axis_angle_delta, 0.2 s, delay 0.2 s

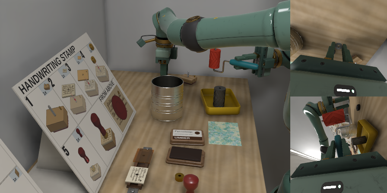R 347 -100 945, 64 77 0, 1 0 -100, 21. L 585 1 875, 1 1 -100, 38 -93 0, 23. Base. Camera -19 1025 1361, 50 -75 -43, -83 -55 -1

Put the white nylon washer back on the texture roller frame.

right position: 0.0 0.0 0.0; rotation: 0.26 -0.95 -0.19 0.1; gripper: 0.0
left position: -2.0 -1.5 7.0; rotation: -0.02 0.02 1.00 17.2; gripper: 0.0
base: 0.0 0.0 0.0
